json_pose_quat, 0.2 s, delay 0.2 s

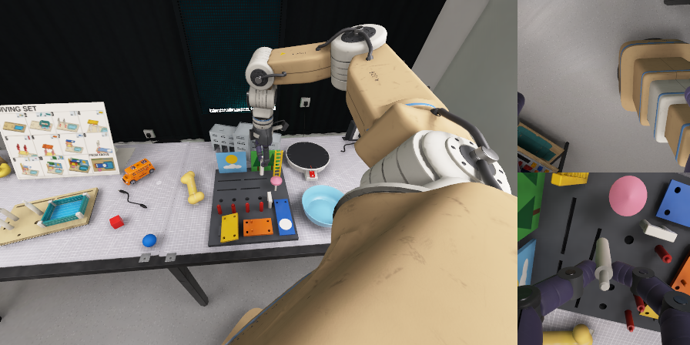R 399 -469 918, 0 0 -100, -86 51 0, 7, tips 0 -12 145, 0 11 146. L 404 355 1135, 0 0 -100, 0 -100 0, 126, tips 0 75 146, 0 -74 147. Base. Head -50 45. Camera 73 -63 1382, 45 -54 -71, -77 -64 0
{"right": {"position": [0.399, -0.469, 0.918], "rotation": [0.002, -0.497, 0.868, -0.001], "gripper": 0.007, "thumb": [0.000, -0.012, 0.145], "index": [0.000, 0.011, 0.146]}, "left": {"position": [0.404, 0.355, 1.135], "rotation": [0.000, -1.000, 0.000, 0.001], "gripper": 0.126, "thumb": [0.000, 0.075, 0.146], "index": [0.000, -0.074, 0.147]}, "base": [0.000, 0.000, 0.000], "head": [-0.871, 0.784]}

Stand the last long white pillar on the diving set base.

{"right": {"position": [0.398, -0.471, 0.917], "rotation": [0.001, -0.496, 0.868, -0.001], "gripper": 0.000, "thumb": [0.000, 0.002, 0.139], "index": [0.000, -0.011, 0.135]}, "left": {"position": [0.403, 0.354, 1.136], "rotation": [0.001, -1.000, 0.000, 0.000]}, "base": [0.005, 0.002, 0.009], "head": [-0.868, 0.783]}
